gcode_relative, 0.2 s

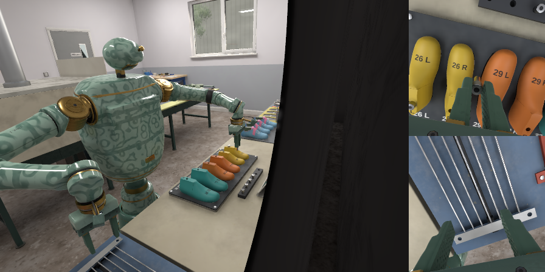R 365 -400 141, 1 0 -100, -16 -99 0, 60. L 446 356 146, 1 1 -100, 0 -100 -1, 13. Base. Camera 873 -620 625, -51 78 -37, 85 53 -6

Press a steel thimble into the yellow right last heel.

T2 G91 G1 X-49.2 Y14.6 Z-0.5 A0.0 B-0.2 C0.5 S0.3
